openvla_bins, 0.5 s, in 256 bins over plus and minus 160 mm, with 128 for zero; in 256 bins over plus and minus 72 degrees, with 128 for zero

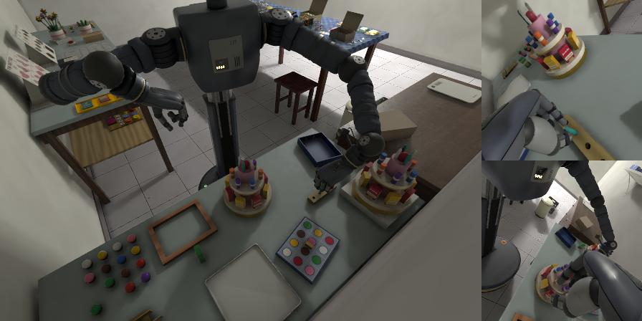R -189 -103 641, 5 68 73, 86 -40 32, 7, tips 15 31 125, 15 62 126, 6 44 74, -9 40 66, -21 39 60. L 300 94 815, 5 68 73, 97 -20 12, 3, tips 15 -33 125, 15 -60 126, 7 -43 74, -9 -40 66, -21 -39 59. Base. Camera 740, -5 -69 -73

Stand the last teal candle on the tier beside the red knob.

128 128 128 128 128 128 18 128 128 128 128 128 128 128 128 128 128 128 128 128 128 128 128 131 131 128 128 128 1 129 124 127 129 133 126 128 128 126 127 128 127 128 128 127 128 128 128
